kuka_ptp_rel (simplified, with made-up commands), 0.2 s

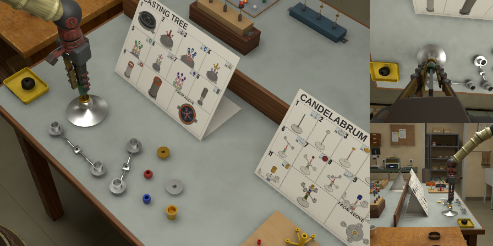R joints 8 15 35 84 1 45 -24, 614 -81 138, 1 1 -100, 27 -96 0, 24. Torso joints 245. Camera 200 -1184 1382, 37 50 -78, 81 -58 1

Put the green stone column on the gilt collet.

PTP_REL {A1 0.00, A2 0.95, A3 0.64, A4 -0.13, A5 0.02, A6 -1.47, A7 -0.03}
GRIP(12.1)
